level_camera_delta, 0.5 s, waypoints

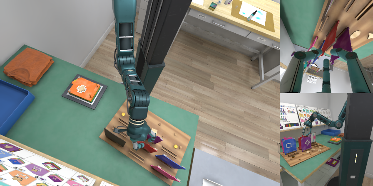R 128 679 91, 40 88 -24, 52 0 86, 28, tips 0 -22 152, 19 11 152, -19 11 153. Base. Camera 863, 14 89 44, 99 -15 0

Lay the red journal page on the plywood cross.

R499536499500500500486t500507500i493496500m507496500 B500500500
